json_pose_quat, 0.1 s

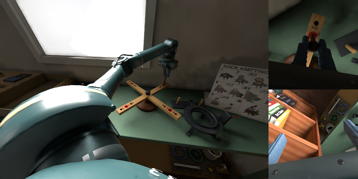R 398 -257 406, 0 0 -100, 0 100 0, 110. L 625 392 183, 23 7 -97, 9 -99 -5, 19. Base. Head 52 36. Camera 83 69 479, 50 64 -59, 79 -61 0
{"right": {"position": [0.398, -0.257, 0.406], "rotation": [0.000, 0.000, 1.000, 0.000], "gripper": 0.110}, "left": {"position": [0.625, 0.392, 0.183], "rotation": [0.028, -0.992, -0.043, -0.116], "gripper": 0.019}, "base": [0.000, 0.000, 0.000], "head": [0.912, 0.630]}

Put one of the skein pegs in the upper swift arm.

{"right": {"position": [0.398, -0.257, 0.405]}, "left": {"position": [0.626, 0.392, 0.180], "rotation": [0.029, -0.993, -0.043, -0.109], "gripper": 0.040}}
